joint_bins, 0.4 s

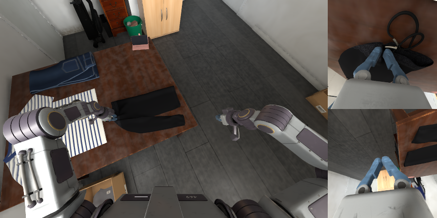R joints 112 69 70 120 70 3 -60, 383 -291 775, 32 12 -94, -33 94 0, 0. L joints 113 20 -10 84 -16 -30 -86, 420 320 645, 2 -23 -97, 95 31 -6, 4. Torso joints 307. Base. Head 0 69. Camera 216 0 1324, 36 0 -93, 0 -100 0

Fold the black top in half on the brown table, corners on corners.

128 128 128 128 128 128 128 0 137 127 125 136 128 128 128 0 128 128 128 128 128 128
